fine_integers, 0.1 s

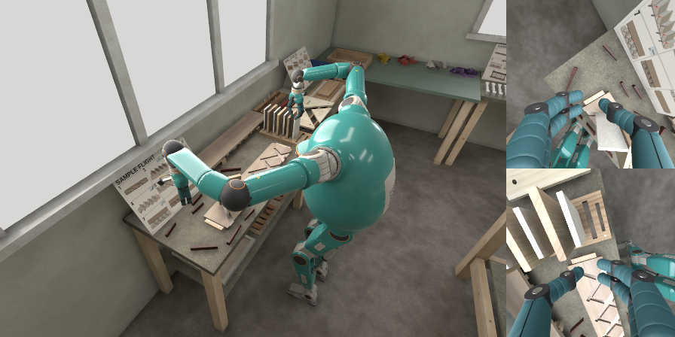R 382 -378 220, -1 1 -100, -97 25 1, 18, tips 0 -18 146, 12 17 146, -12 17 147. L 466 474 252, -1 1 -100, 80 -60 -1, 22, tips 0 20 145, 12 -19 146, -12 -19 146. Base. Camera -166 988 1064, 40 -65 -65, -86 -52 -1
38166,-37821,22032,-19284,24784,254,1837,0,-1829,14571,1152,1705,14621,-1151,1731,14669,46572,47422,25160,-27974,-14095,48,2195,0,2018,14530,1152,-1887,14616,-1151,-1886,14616,0,0,0

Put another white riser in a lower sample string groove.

38000,-41060,22028,-19614,24542,179,1887,0,-1848,14538,1151,1739,14632,-1152,1780,14668,46585,47421,25161,-27967,-14091,46,2248,0,2043,14537,1152,-1920,14626,-1151,-1920,14626,1,2,0
